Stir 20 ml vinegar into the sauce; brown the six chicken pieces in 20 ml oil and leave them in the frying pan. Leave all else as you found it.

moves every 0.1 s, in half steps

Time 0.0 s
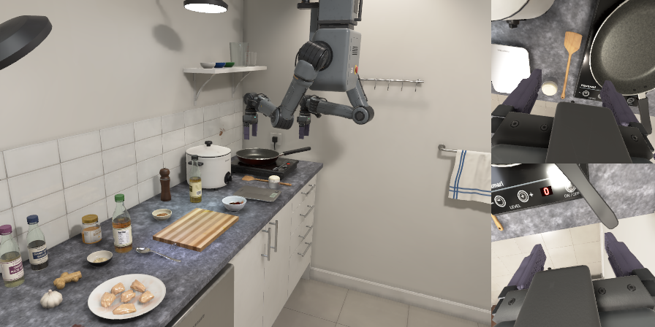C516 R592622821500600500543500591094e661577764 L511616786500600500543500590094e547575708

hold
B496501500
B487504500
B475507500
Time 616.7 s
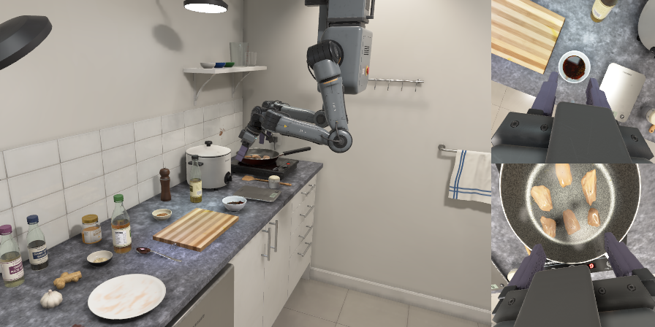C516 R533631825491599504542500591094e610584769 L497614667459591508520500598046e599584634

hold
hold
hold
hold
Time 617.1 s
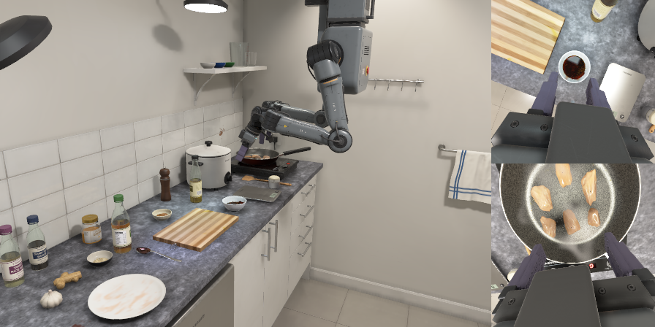C516 R533631825491599504542500591094e610584769 L497614667459591508520500598046e599584634

hold
hold
hold
hold
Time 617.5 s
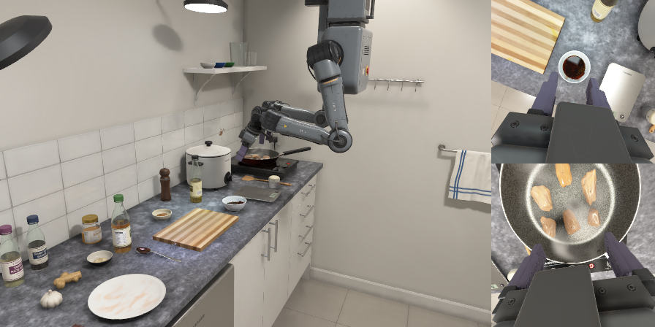C516 R533631825491599504542500591094e610584769 L497614667459591508520500598046e599584634

hold
hold
hold
hold
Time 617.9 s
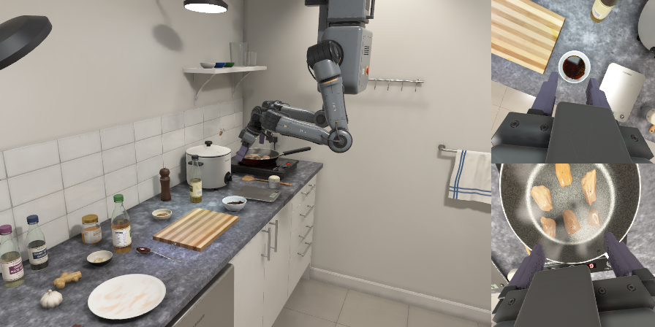C516 R533631825491599504542500591094e610584769 L497614667459591508520500598046e599584634

hold
hold
hold
hold
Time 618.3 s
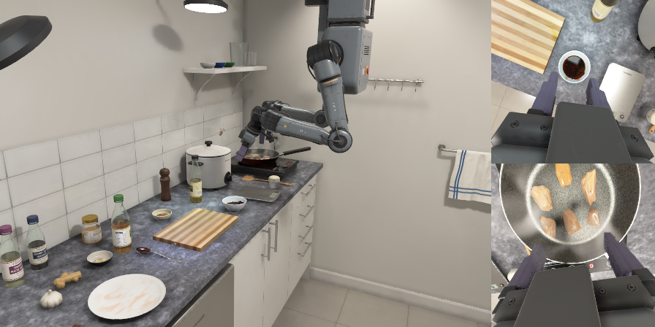C516 R533631825491599504542500591094e610584769 L497614667459591508520500598046e599584634

hold
hold
hold
hold
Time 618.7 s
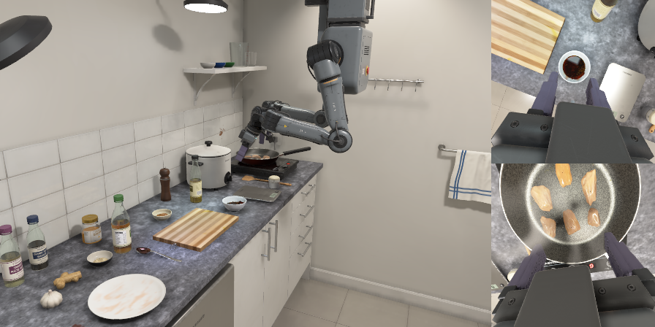C516 R533631825491599504542500591094e610584769 L497614667459591508520500598046e599584634

hold
hold
hold
hold
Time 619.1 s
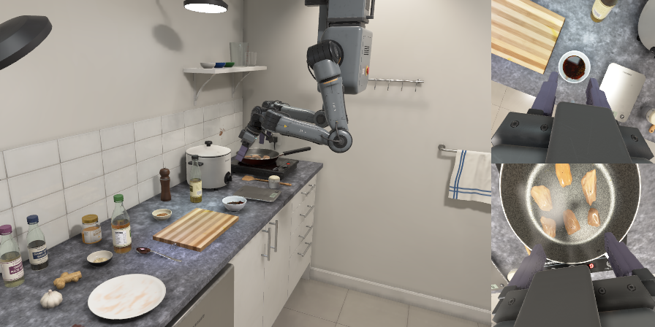C516 R533631825491599504542500591094e610584769 L497614667459591508520500598046e599584634

hold
hold
hold
hold
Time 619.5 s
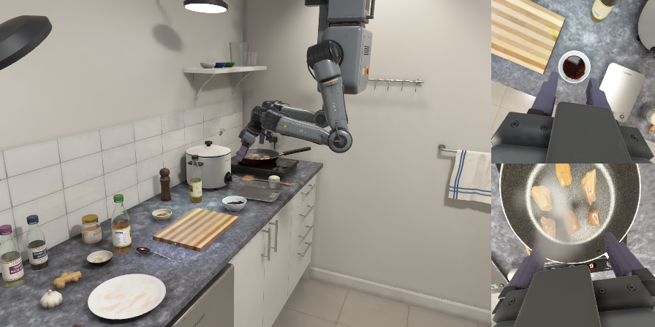C516 R533631825491599504542500591094e610584769 L497614667459591508520500598046e599584634

hold
hold
hold
hold
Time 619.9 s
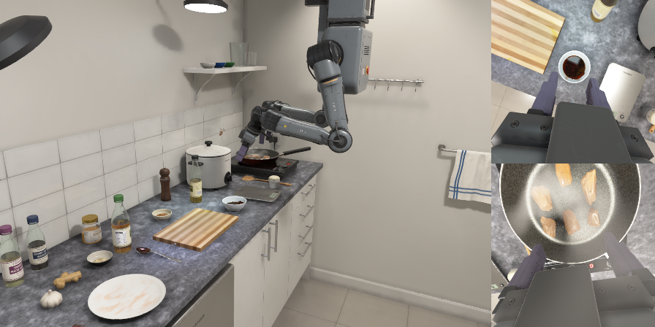C516 R533631825491599504542500591094e610584769 L497614667459591508520500598046e599584634

hold
hold
hold
hold
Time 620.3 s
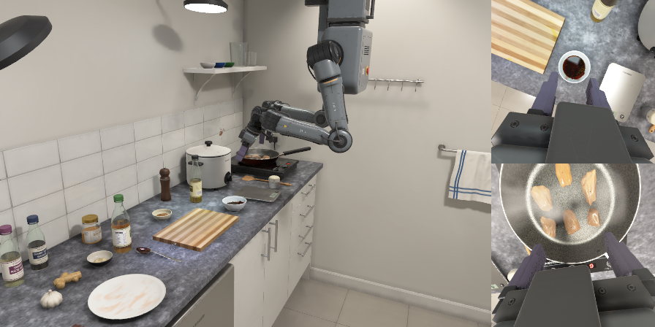C516 R533631825491599504542500591094e610584769 L497614667459591508520500598046e599584634

hold
hold
hold
hold
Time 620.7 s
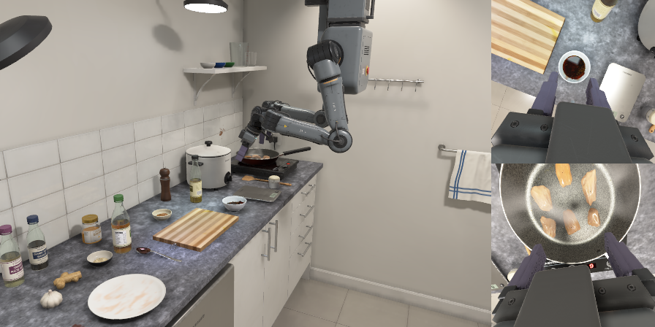C516 R533631825491599504542500591094e610584769 L497614667459591508520500598046e599584634

hold
hold
hold
hold
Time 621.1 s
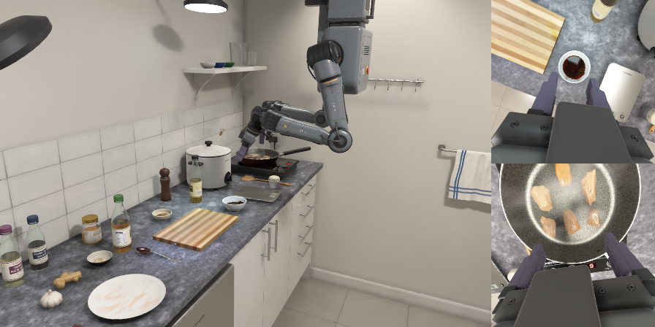C516 R533631825491599504542500591094e610584769 L497614667459591508520500598046e599584634

hold
hold
hold
hold
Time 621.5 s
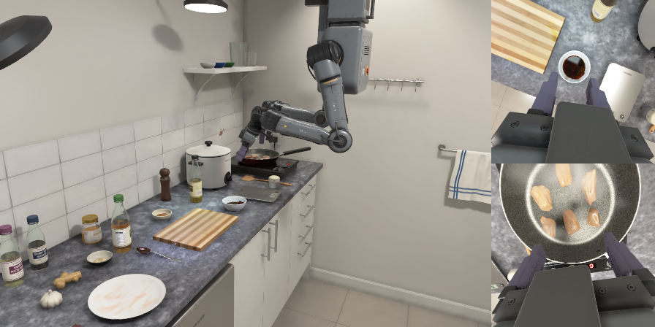C516 R533631825491599504542500591094e610584769 L497614667459591508520500598046e599584634

hold
hold
hold
hold
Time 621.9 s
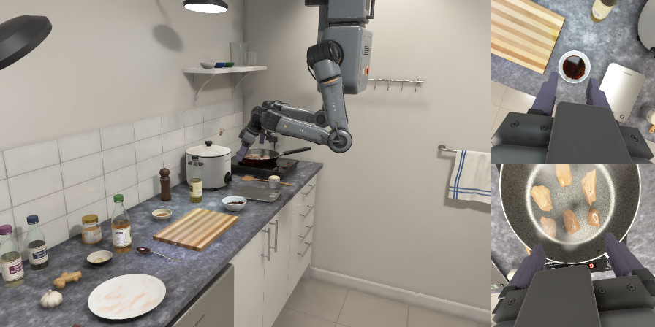C516 R533631825491599504542500591094e610584769 L497614667459591508520500598046e599584634

hold
hold
hold
hold
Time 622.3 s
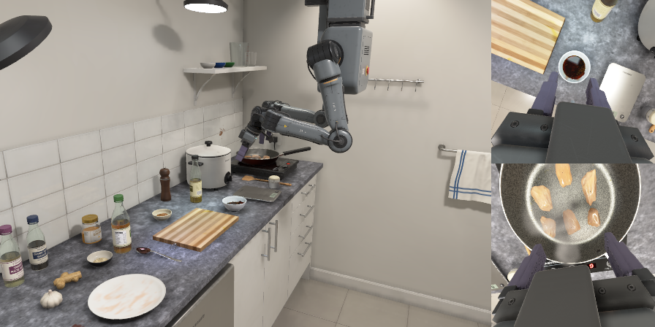C516 R533631825491599504542500591094e610584769 L497614667459591508520500598046e599584634

hold
hold
hold
hold
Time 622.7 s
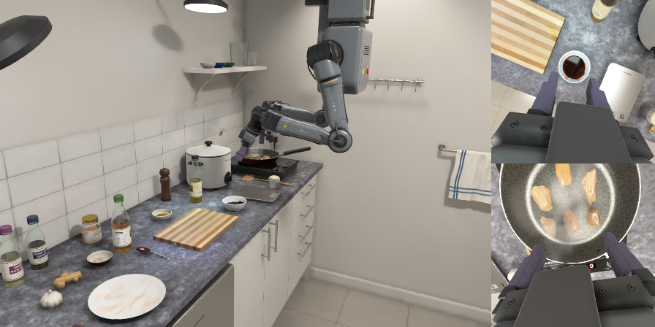C516 R533631825491599504542500591094e610584769 L497614667459591508520500598046e599584634

hold
hold
hold
hold
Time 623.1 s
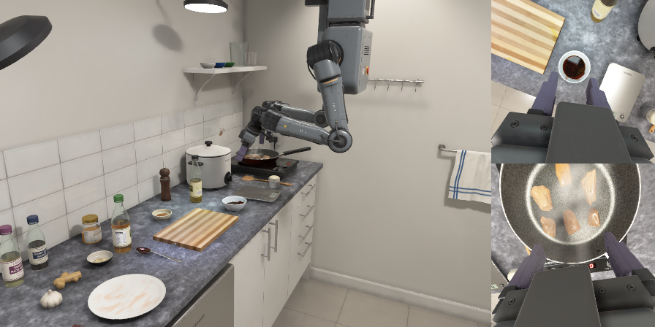C516 R533631825491599504542500591094e610584769 L497614667459591508520500598046e599584634

hold
hold
hold
hold
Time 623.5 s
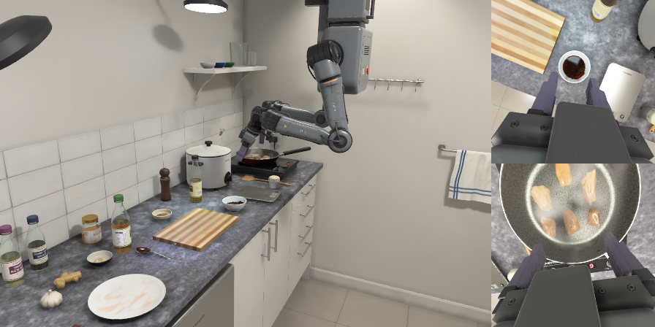C516 R533631825491599504542500591094e610584769 L497614667459591508520500598046e599584634

hold
hold
hold
hold
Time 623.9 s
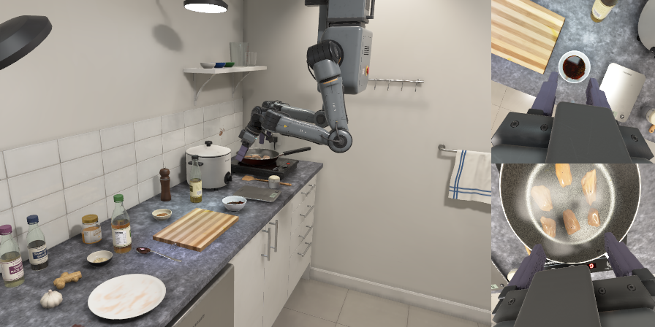C516 R533631825491599504542500591094e610584769 L497614667459591508520500598046e599584634

hold
hold
hold
hold
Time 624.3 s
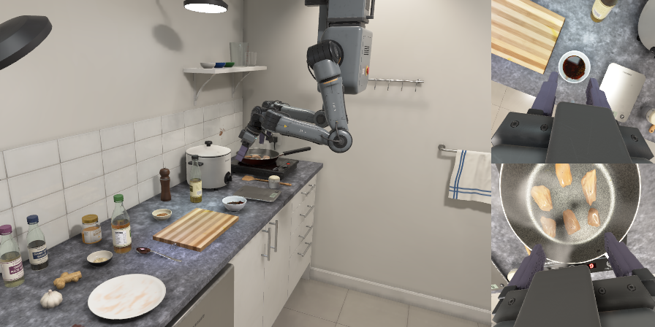C516 R533631825491599504542500591094e610584769 L497614667459591508520500598046e599584634

hold
hold
hold
hold
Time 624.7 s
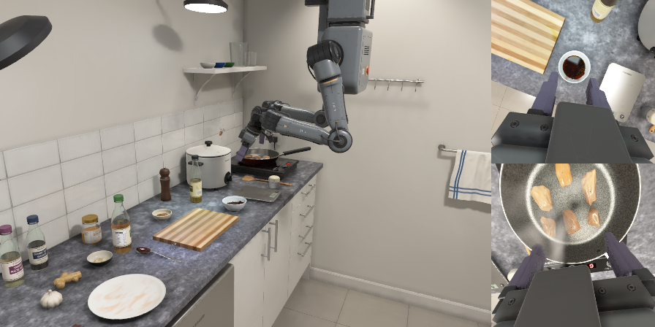C516 R533631825491599504542500591094e610584769 L497614667459591508520500598046e599584634

hold
hold
hold
hold
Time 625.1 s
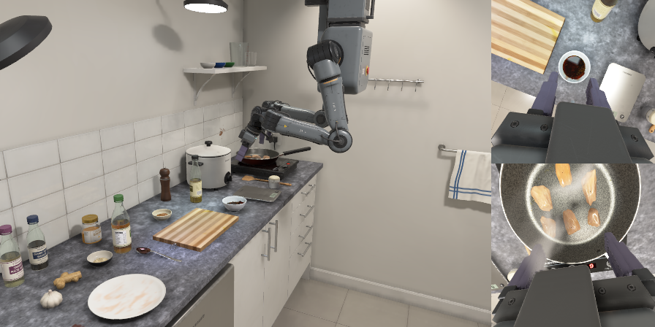C516 R533631825491599504542500591094e610584769 L497614667459591508520500598046e599584634

hold
hold
hold
hold
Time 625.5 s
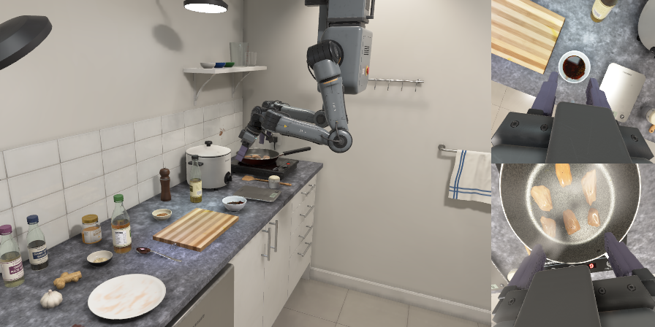C516 R533631825491599504542500591094e610584769 L497614667459591508520500598046e599584634

hold
hold
hold
hold
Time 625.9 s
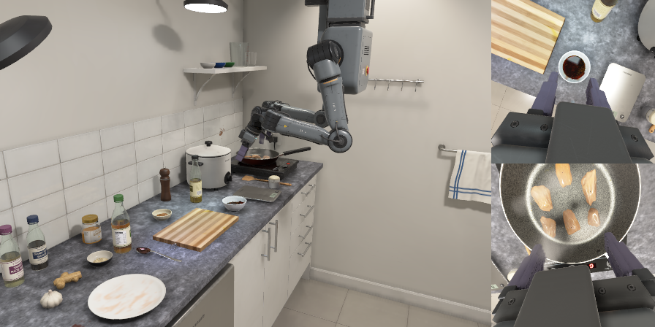C516 R533631825491599504542500591094e610584769 L497614667459591508520500598046e599584634

hold
hold
hold
hold
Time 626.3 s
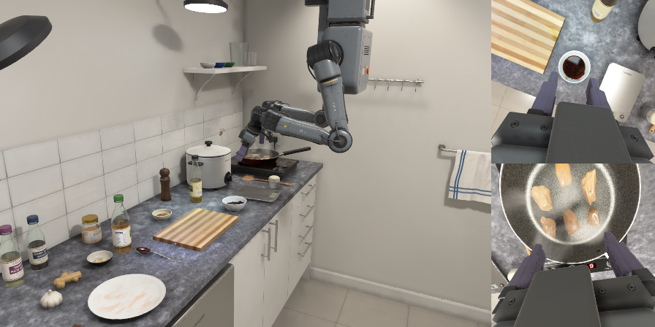C516 R533631825491599504542500591094e610584769 L497614667459591508520500598046e599584634

hold
hold
hold
hold
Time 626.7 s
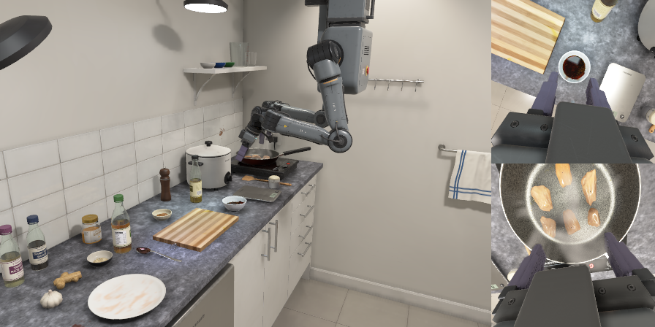C516 R533631825491599504542500591094e610584769 L497614667459591508520500598046e599584634

hold
hold
hold
hold
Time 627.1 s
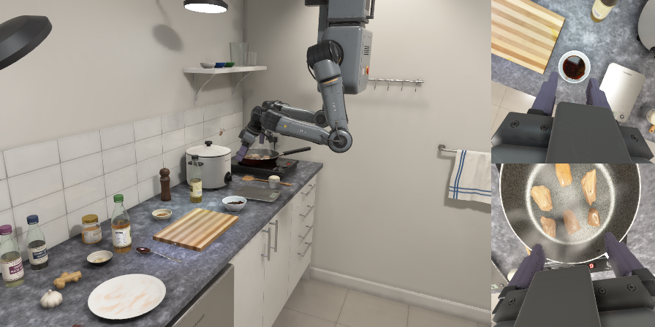C516 R533631825491599504542500591094e610584769 L497614667459591508520500598046e599584634

hold
hold
hold
hold
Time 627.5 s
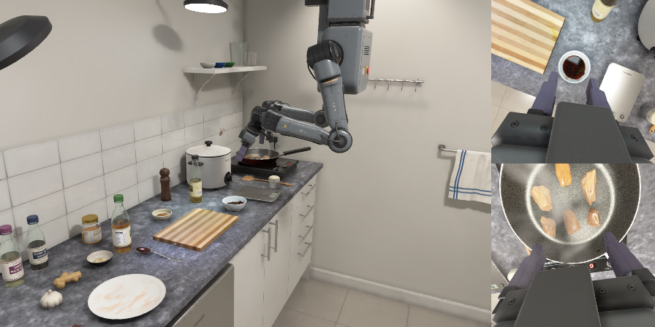C516 R533631825491599504542500591094e610584769 L497614667459591508520500598046e599584634

hold
hold
hold
hold
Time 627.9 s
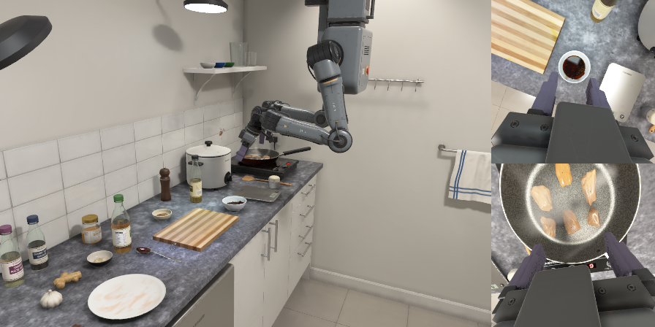C516 R533631825491599504542500591094e610584769 L497614667459591508520500598046e599584634

hold
hold
hold
hold
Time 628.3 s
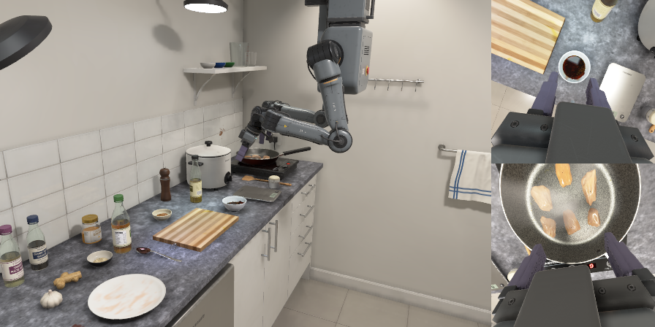C516 R533631825491599504542500591094e610584769 L497614667459591508520500598046e599584634

hold
hold
hold
hold
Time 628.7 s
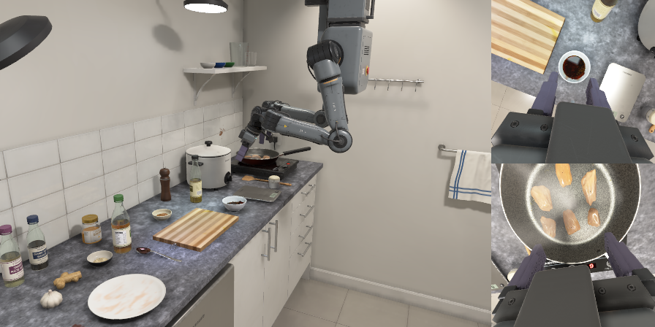C516 R533631825491599504542500591094e610584769 L497614667459591508520500598046e599584634

hold
hold
hold
hold
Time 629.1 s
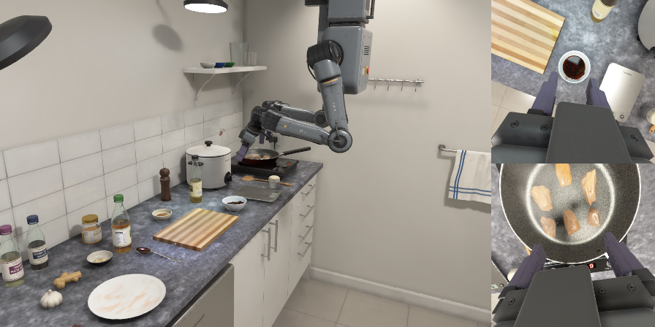C516 R533631825491599504542500591094e610584769 L497614667459591508520500598046e599584634

hold
hold
hold
hold
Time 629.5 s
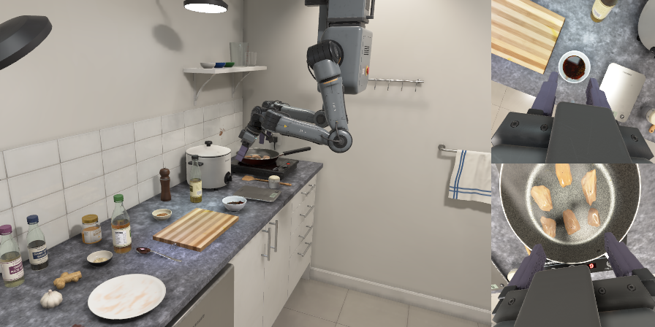C516 R533631825491599504542500591094e610584769 L497614667459591508520500598046e599584634

hold
hold
hold
hold
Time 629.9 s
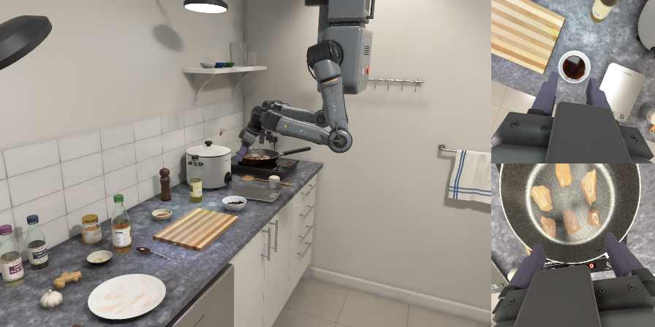C516 R533631825491599504542500591094e610584769 L497614667459591508520500598046e599584634

hold
hold
hold
hold
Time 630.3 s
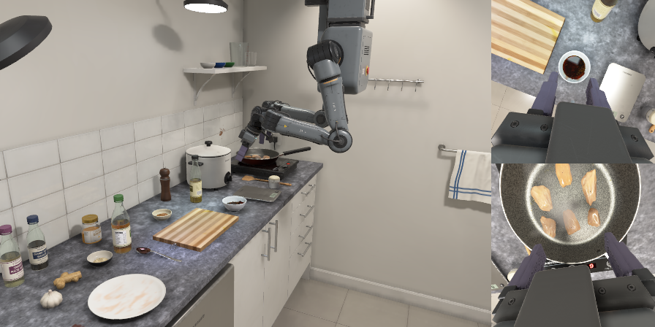C516 R533631825491599504542500591094e610584769 L497614667459591508520500598046e599584634

hold
hold
hold
hold
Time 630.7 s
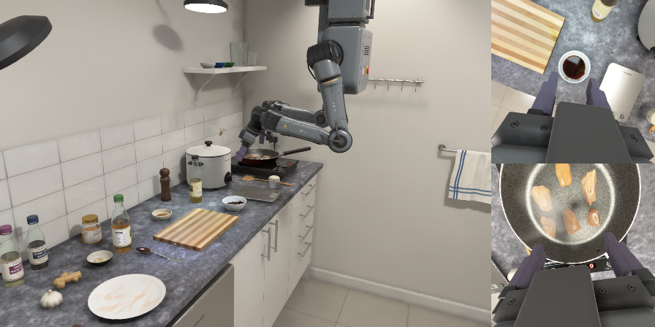C516 R533631825491599504542500591094e610584769 L497614667459591508520500598046e599584634

hold
hold
hold
hold
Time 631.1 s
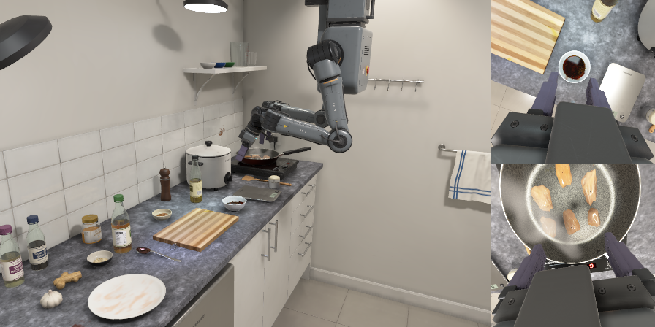C516 R533631825491599504542500591094e610584769 L497614667459591508520500598046e599584634

hold
hold
hold
hold
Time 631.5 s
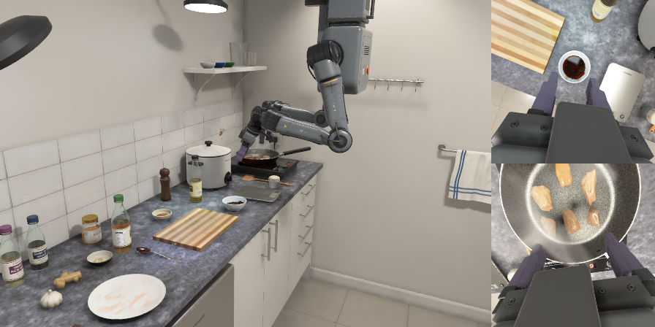C516 R533631825491599504542500591094e610584769 L497614667459591508520500598046e599584634

hold
hold
hold
hold
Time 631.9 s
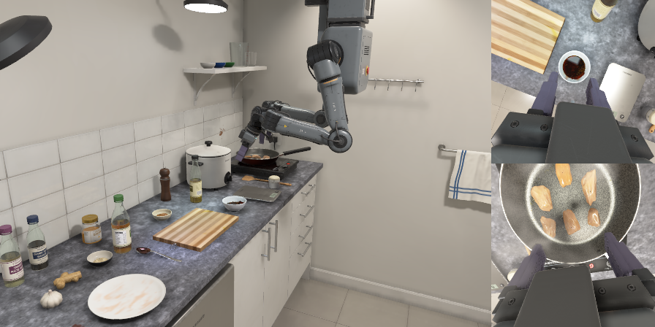C516 R533631825491599504542500591094e610584769 L497614667459591508520500598046e599584634

hold
hold
hold
hold
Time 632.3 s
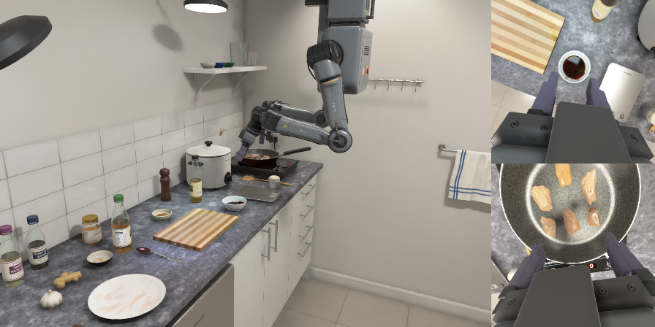C516 R533631825491599504542500591094e610584769 L497614667459591508520500598046e599584634

hold
hold
hold
hold
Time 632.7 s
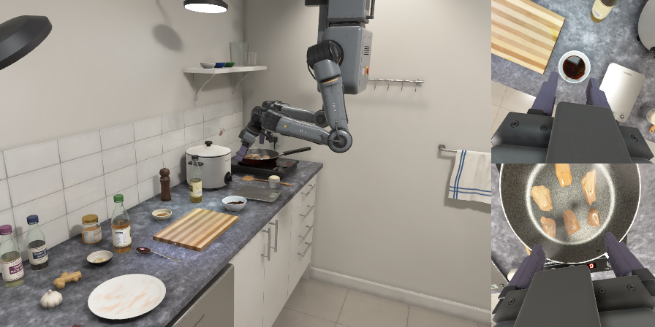C516 R533631825491599504542500591094e610584769 L497614667459591508520500598046e599584634

hold
hold
hold
hold
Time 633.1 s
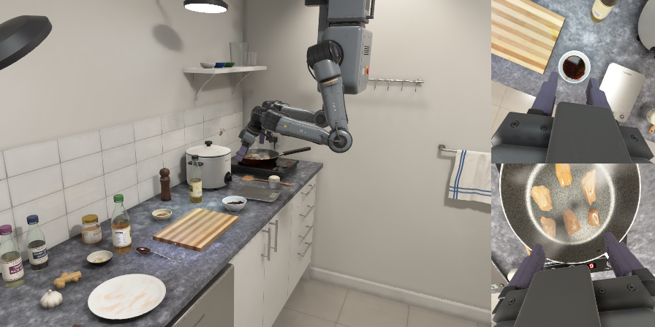C516 R533631825491599504542500591094e610584769 L497614667459591508520500598046e599584634

hold
hold
hold
hold
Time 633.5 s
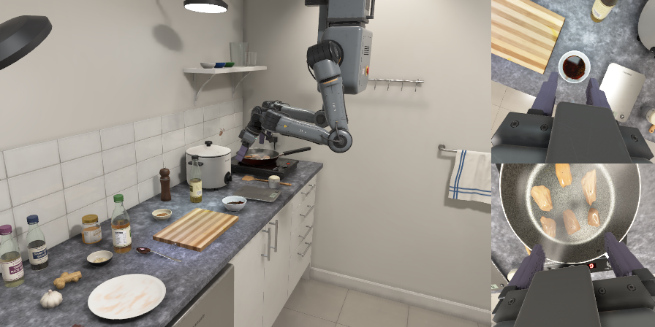C516 R533631825491599504542500591094e610584769 L497614667459591508520500598046e599584634

hold
hold
hold
hold
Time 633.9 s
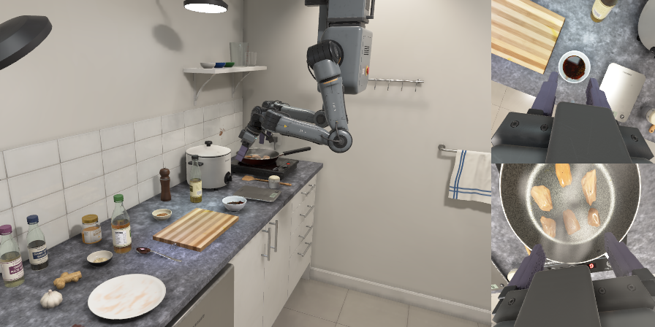C516 R533631825491599504542500591094e610584769 L497614667459591508520500598046e599584634

hold
hold
hold
hold
